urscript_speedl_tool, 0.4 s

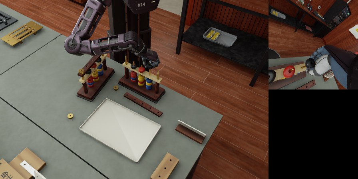R 72 859 917, 0 100 0, 99 0 17, 27, tips 13 19 105, 20 59 105, 5 58 105, -8 36 47, -18 36 43. Base. Camera 1061, -1 75 66, 100 1 0

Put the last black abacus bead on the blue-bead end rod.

speedl(in_tool([-0.003, -0.001, 0.013, 0.00, 0.00, -0.01]), a=5)
rq_move(217)
set_thumb([0.000, 0.010, -0.002])
set_index([-0.001, -0.002, 0.000])
set_middle([0.000, -0.002, 0.000])
set_ring([0.001, 0.001, 0.003])
set_little([0.000, 0.000, 0.000])
set_base([0.000, 0.000, 0.000])
